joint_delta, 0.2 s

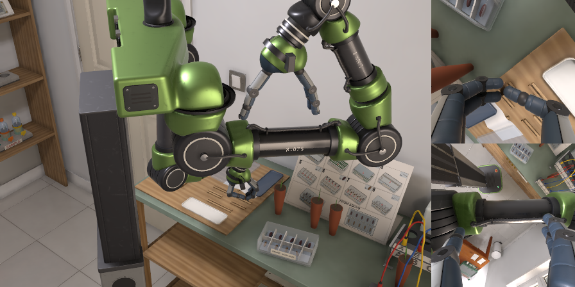R joints 4 80 131 3 109 -2, 244 -237 1645, 0 0 -100, 100 0 0, 126, tips 0 -75 146, 12 74 147, -12 74 147. L joints 25 -11 102 -13 -111 -35, 351 346 938, 27 -5 -96, -95 13 -27, 1, tips 0 9 128, 12 -8 131, -12 -9 130. Torso joints 842. Base. Camera -67 -1083 2128, 17 83 -54, 98 -21 0

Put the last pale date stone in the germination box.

R500500500500500499500 L363479519547498543499t500499499i500501499m500501500 B500500500
